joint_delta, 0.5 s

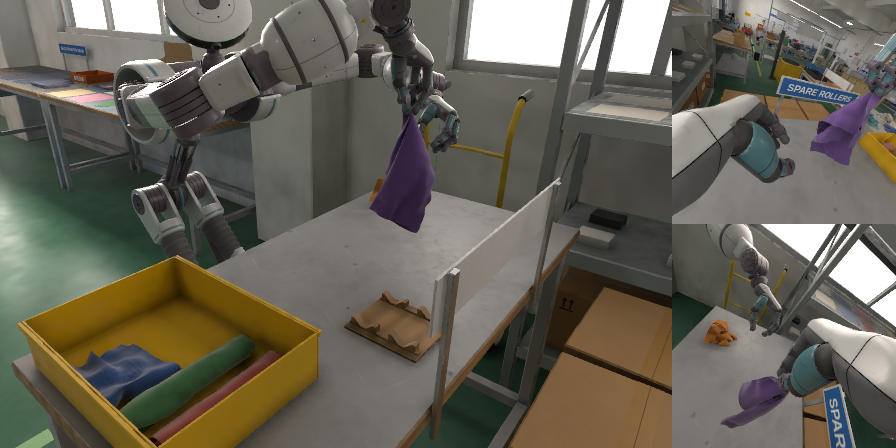R joints 129 23 -69 72 107 -83 -26, 810 31 1241, 0 0 -100, 19 98 0, 0, tips 19 49 153, 26 63 154, 5 62 154. L joints 143 71 -112 108 115 -29 42, 757 242 1102, 0 -77 -64, -100 0 0, 28, tips 22 -34 153, 30 -83 154, 6 -83 154. Torso joints 388. Base. Camera 1386 -961 1465, -56 71 -42, 78 62 1

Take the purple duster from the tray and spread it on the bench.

R508469513434563430355500t506527489i502482492m502492496 L506500502500500495503501t500500500i500500501m500500500 T495 B500500500
